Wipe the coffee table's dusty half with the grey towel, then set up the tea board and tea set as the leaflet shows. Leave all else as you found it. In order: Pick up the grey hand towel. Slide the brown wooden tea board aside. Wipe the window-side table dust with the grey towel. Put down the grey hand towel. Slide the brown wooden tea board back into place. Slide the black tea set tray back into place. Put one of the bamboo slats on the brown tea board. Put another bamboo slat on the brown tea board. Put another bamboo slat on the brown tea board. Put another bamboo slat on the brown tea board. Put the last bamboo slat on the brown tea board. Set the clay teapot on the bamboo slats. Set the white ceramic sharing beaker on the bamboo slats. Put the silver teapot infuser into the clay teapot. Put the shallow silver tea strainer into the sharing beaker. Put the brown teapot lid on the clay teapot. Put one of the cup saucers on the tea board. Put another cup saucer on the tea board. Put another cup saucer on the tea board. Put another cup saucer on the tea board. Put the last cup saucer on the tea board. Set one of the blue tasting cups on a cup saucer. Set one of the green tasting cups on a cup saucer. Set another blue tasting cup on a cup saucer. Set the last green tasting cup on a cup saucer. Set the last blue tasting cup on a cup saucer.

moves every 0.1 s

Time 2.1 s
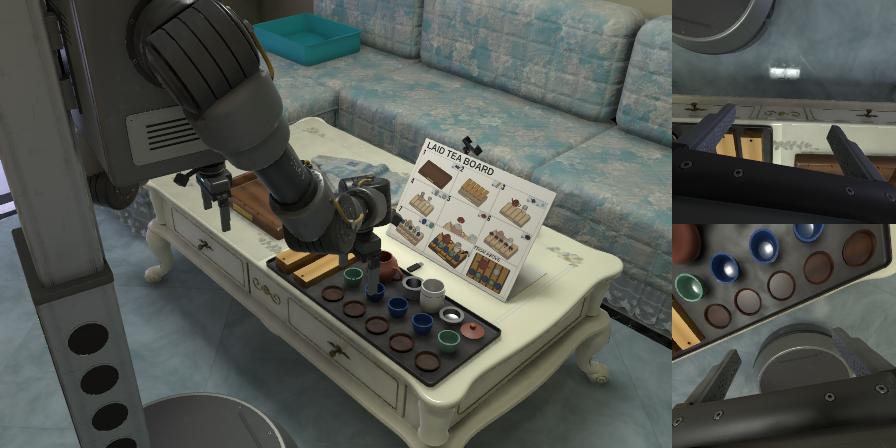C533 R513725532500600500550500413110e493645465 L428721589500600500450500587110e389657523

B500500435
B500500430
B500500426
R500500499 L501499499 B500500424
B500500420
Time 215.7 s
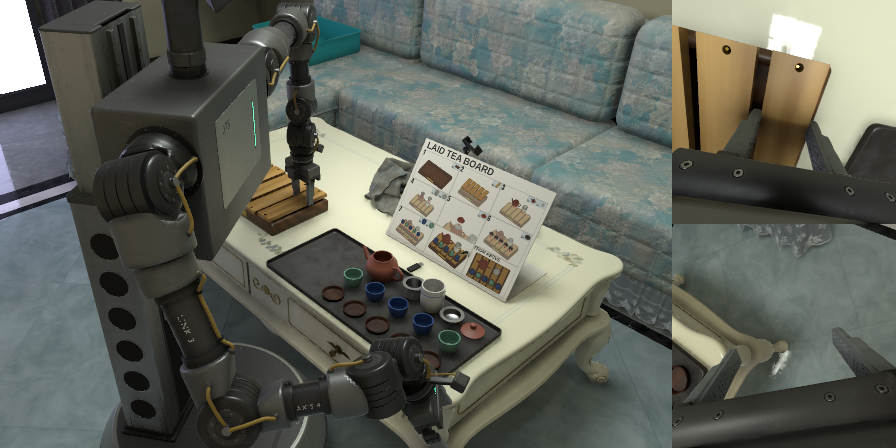C533 R552746447549587505493509401110e459706423 L474755670500600500567500426053e473622674

L500506499
hold
hold
hold
L500500499500500500510
L500500500500500500506
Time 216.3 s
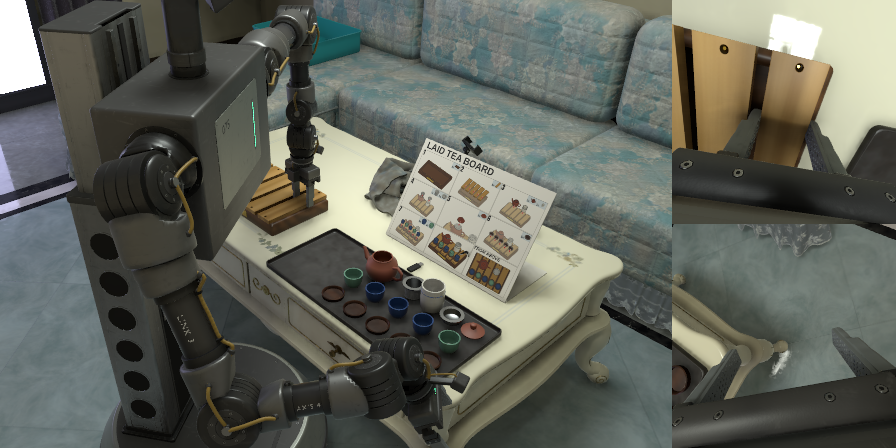C533 R552746447549587505493509401110e459706423 L474756670500600501567501426054e473624674

L500499500
L500497500
L501488499
L503480495499499500503
L511478483499496500500
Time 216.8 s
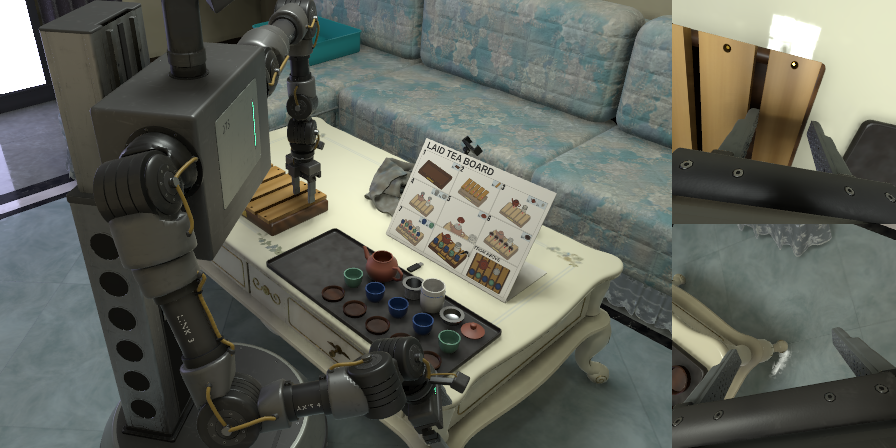C533 R552746447549587505493509401110e459706423 L475751669500600500568500427061e473620674

L521483468498493500510
L529490458497489501500
L532494454496486502505
L533497452496485502500
L533498451497485502506
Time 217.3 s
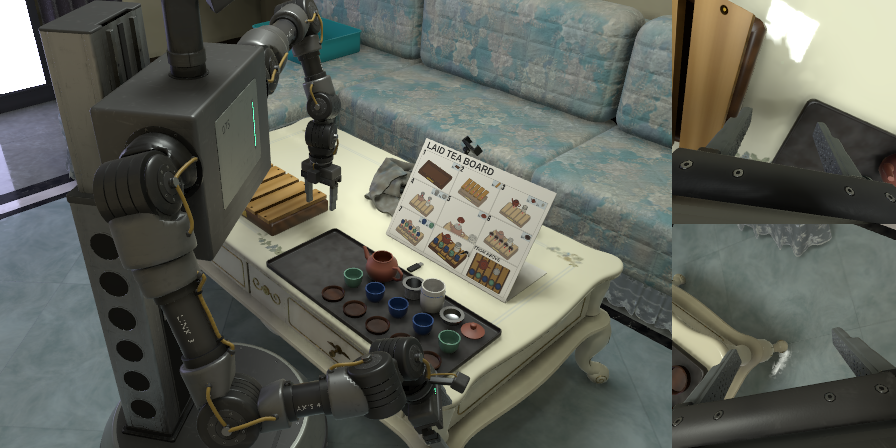C533 R552746447549587505493509401110e459706423 L490747647498600494582498443080e474620674

L533499451497486502500
L534499451497487502505
L534500451497487502500
L534499450496487501505
L533499451496487501500e524535486
